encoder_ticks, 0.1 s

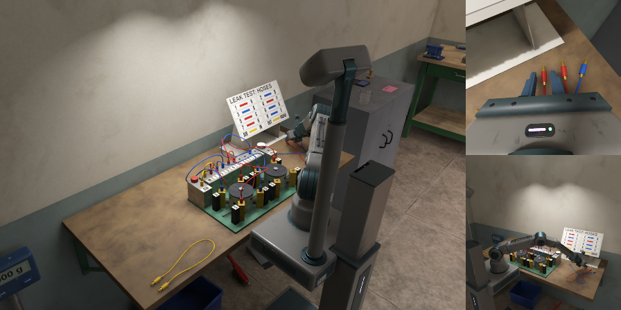R joints 59 67 14 65 51 16 97, 615 -567 41, 66 -26 -70, -35 -94 1, 28. Torso joints 583. Base. Camera -557 998 1094, 62 -59 -52, -68 -73 1
2714,2812,2206,2787,2626,2226,3156,28,583,0,0,2048

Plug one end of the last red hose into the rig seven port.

2708,2836,2203,2767,2629,2221,3157,28,583,0,0,2048
